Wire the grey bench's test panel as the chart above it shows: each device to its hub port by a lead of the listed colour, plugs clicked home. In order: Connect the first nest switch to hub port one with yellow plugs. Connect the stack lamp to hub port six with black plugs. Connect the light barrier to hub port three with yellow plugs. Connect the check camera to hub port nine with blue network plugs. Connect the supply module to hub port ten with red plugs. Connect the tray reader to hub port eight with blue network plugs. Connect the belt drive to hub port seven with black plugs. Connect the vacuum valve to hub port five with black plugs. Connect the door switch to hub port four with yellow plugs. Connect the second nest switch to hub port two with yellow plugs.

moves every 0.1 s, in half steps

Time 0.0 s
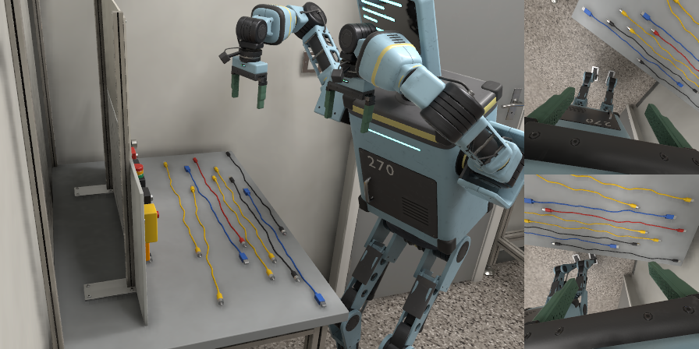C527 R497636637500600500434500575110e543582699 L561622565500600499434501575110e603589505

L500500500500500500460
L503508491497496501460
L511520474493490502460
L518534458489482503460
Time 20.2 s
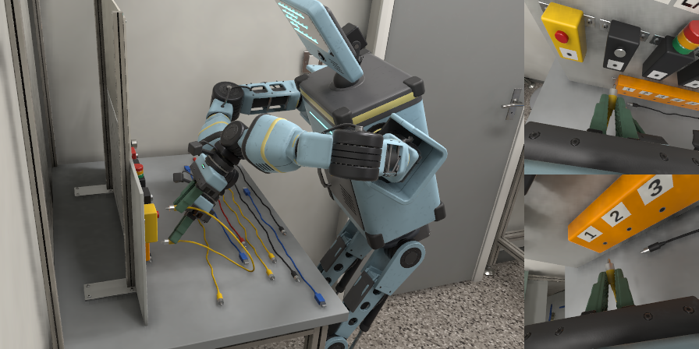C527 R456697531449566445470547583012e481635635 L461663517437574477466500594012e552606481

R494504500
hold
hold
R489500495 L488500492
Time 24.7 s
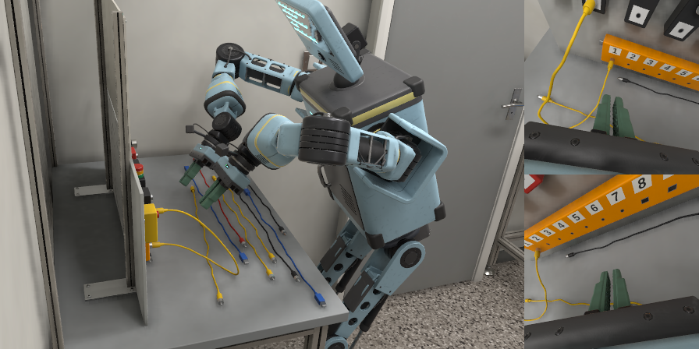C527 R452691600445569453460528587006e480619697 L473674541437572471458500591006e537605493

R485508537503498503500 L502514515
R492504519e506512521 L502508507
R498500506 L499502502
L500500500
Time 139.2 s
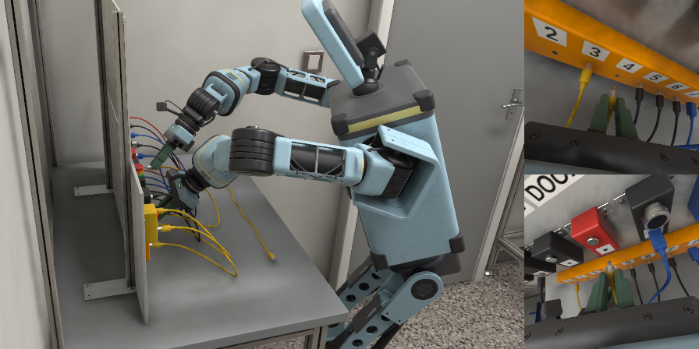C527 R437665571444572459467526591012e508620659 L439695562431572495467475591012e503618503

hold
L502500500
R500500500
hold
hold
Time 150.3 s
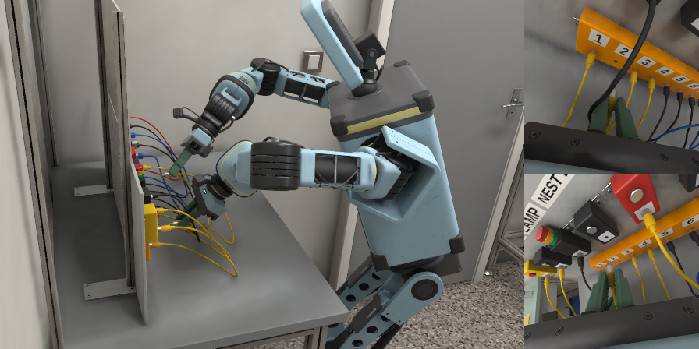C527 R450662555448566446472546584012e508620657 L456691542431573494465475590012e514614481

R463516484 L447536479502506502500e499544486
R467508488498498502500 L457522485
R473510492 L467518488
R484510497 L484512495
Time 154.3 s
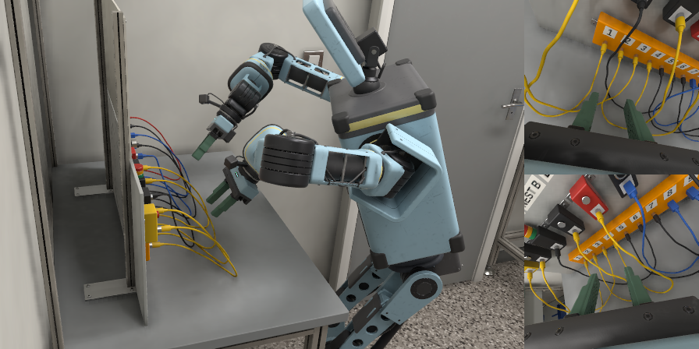C527 R464659578443572459484539591040e514612675 L478677544433574492466479592040e519609476

R532514616516526497500e532476566 L521484491492500497500e508478503
R528516626518528497500e536480568 L513486489492500497500
R527514631518530497500 L507486488492500497500
R527516633518530497500 L505490486492498497500
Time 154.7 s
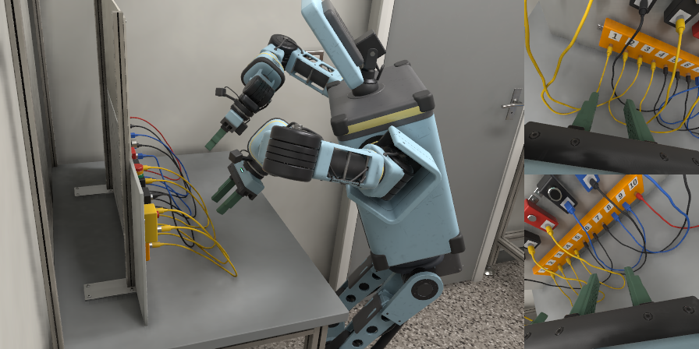C527 R471662608438576483506527596040e522608690 L482673541435575487466486593040e521605476

R527518633518530497500 L505492486492498497500
R527518633520530497500e546494561 L505490486492500497500
R527516633520530497500e550494559 L505488486492500497500
R526516629518528497500e552502559 L507488486492500497500
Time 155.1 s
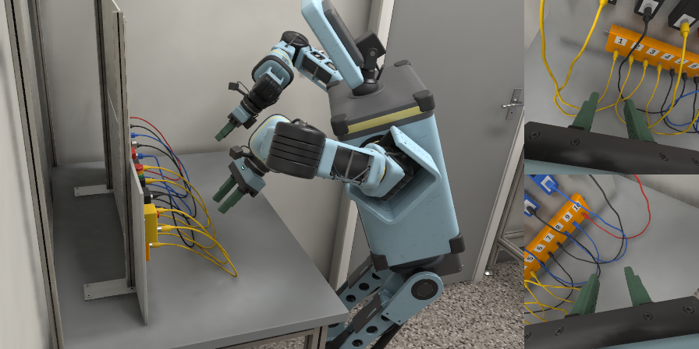C527 R478666637438578507528514595040e532607705 L483671538438576482465493593040e522603476

R526516619516526497500 L505490488492500497500
R523510607516524497500 L503490490494500496500
R520512591514522497500 L503494490494500496500
R515510575512518499500 L503494492
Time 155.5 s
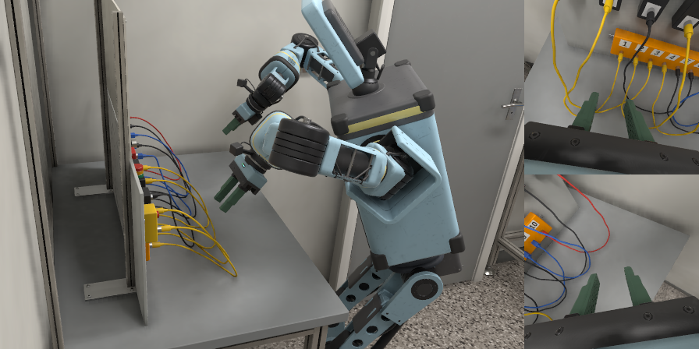C527 R483668659442577525543504590040e542610715 L484669536439577479465498594040e524601475

R512506557508514499500 L504496494496498498500
R509504542506510498500 L502496496
R506502524 L500498498
hold
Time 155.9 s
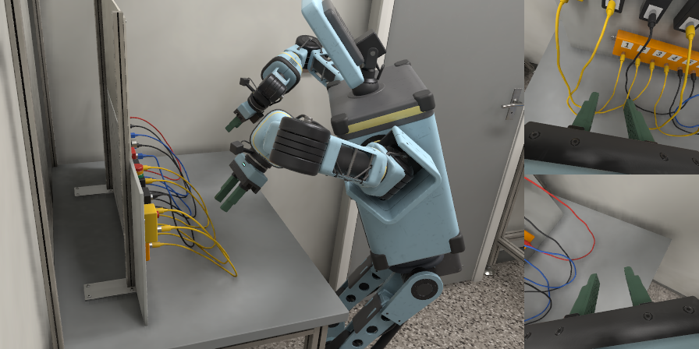C527 R484669667444577531548500587040e547612719 L484669535440577477464500593040e524601475

R500500500
hold
hold
hold
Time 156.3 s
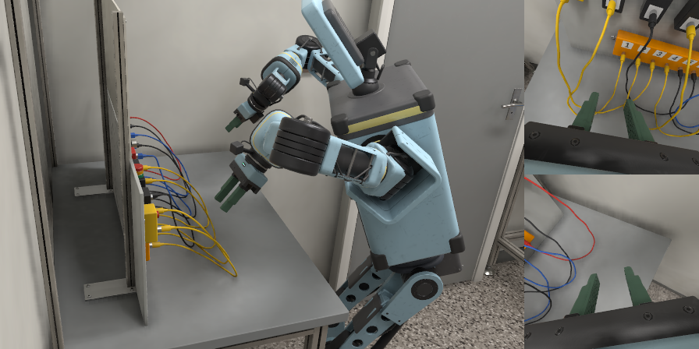C527 R484669667444577531548500587040e547612719 L484669535440577477464500593040e524601475

hold
hold
hold
hold
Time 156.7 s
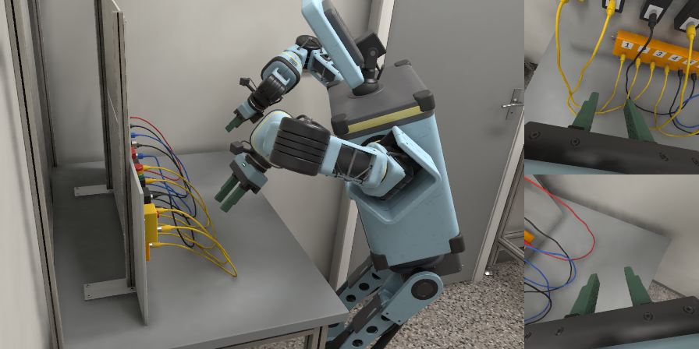C527 R484669667444577531549500587040e547612719 L484669535440577477464500593040e524601475

done
